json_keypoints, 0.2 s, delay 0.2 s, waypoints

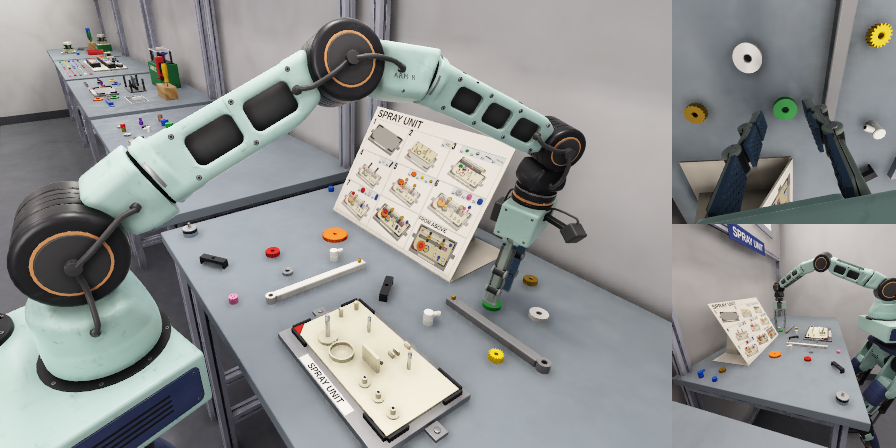R 601 -273 48, -1 12 -99, -100 -1 1, 50. Base. Camera -78 -480 525, 66 59 -47, 66 -75 -1
{"arm": {"points": [602.4, -287.1, 166.7, 635.9, -272.9, 47.2, 565.9, -273.3, 48.0]}, "base": [0.0, 0.0, 0.000]}

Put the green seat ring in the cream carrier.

{"arm": {"points": [601.6, -282.4, 150.8, 635.4, -269.4, 31.1, 565.4, -268.7, 32.0]}}
